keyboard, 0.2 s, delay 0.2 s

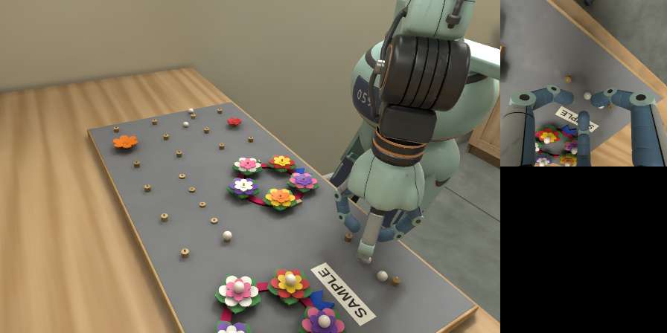R 189 386 391, -1 100 0, 59 0 -81, 27, tips 0 -24 131, 17 10 130, -17 10 130. Base. Camera 437, 3 56 83, 100 -5 0

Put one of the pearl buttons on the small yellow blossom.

> s1 z13
